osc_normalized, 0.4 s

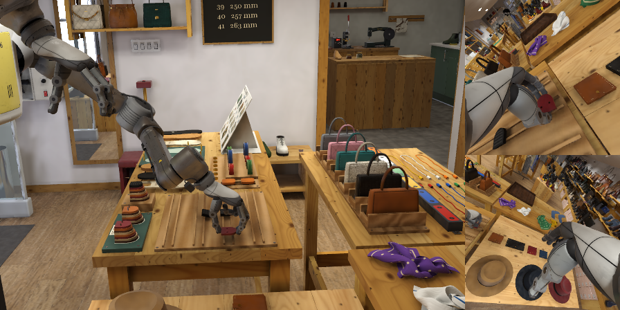R 529 -240 1337, 0 0 -100, 100 0 0, 104, tips 9 -10 133, 25 112 135, 7 113 135, -11 113 131. L 735 137 905, 0 0 -100, -97 -26 0, 40, tips 14 -23 134, 26 -79 135, 7 -78 135, -11 -43 67. Base. Camera 1045 -1108 1521, -22 93 -29, 97 22 -3

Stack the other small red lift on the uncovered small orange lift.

[0.000, 0.000, 0.000, 0.000, 0.000, 0.000, -1.00, 0.000, 0.000, 0.000, 0.000, 0.000, 0.000, 0.000, 0.000, 0.000, 0.000, 0.000, 0.000, -0.274, 0.049, 0.322, 0.000, 0.000, 0.000, 0.52, 0.003, -0.006, -0.003, 0.000, 0.000, 0.000, 0.000, 0.000, 0.000, 0.000, -0.007, -0.024, 0.000, 0.000, 0.000]
